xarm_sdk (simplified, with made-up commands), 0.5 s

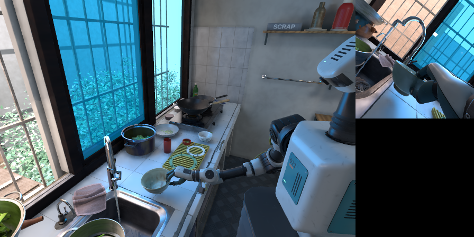R 435 -370 99, 65 -11 -75, 74 -13 66, 0, tips 16 41 122, 23 56 124, 6 57 124, -10 43 56, -22 42 51. Base. Camera 351 407 819, 6 -91 -41, -100 -7 2
arm.set_servo_cartesian([435.4, -370.3, 99.1, 139.0, 0.1, 80.1])
arm.set_gripper_position(4)
arm.move_thumb(15.9, 40.9, 122.3)
arm.move_index(22.8, 55.9, 124.4)
arm.move_middle(6.4, 56.7, 124.1)
arm.move_ring(-10.5, 43.1, 55.7)
arm.move_little(-22.0, 41.9, 50.9)
base.move(0.0, 0.0, 0.0)

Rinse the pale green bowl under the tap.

arm.set_servo_cartesian([439.6, -362.5, 105.4, 138.3, -0.4, 75.7])
arm.set_gripper_position(0)
arm.move_thumb(20.1, 61.4, 113.3)
arm.move_index(21.8, 46.9, 120.4)
arm.move_middle(5.3, 46.2, 118.1)
arm.move_ring(-10.6, 42.8, 55.8)
arm.move_little(-21.3, 41.1, 51.1)
base.move(0.2, -0.2, 0.0)
